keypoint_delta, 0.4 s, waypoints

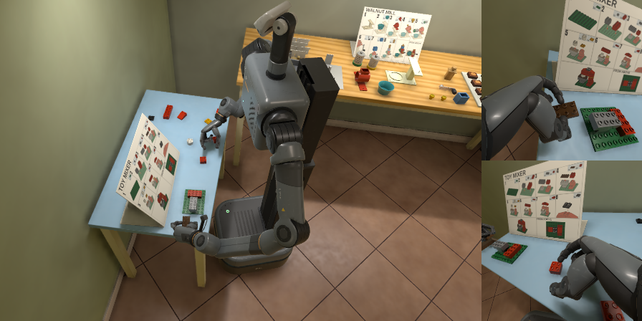R -57 1257 1066, 12 71 -69, -99 11 -6, 28, tips 17 15 123, 26 77 125, 6 43 74, -13 40 67. L -139 1282 650, 2 67 74, 99 -14 10, 14, tips 17 -24 108, 26 -65 110, 6 -45 64, -14 -43 57. Base. Camera 1328, 6 79 62, 100 -7 0

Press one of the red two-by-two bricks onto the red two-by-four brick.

R511524601520493502513494491t500499500i500500500m500500500r500500500 L500500500486502498514498501t501497498i499506497m500500500r500500499
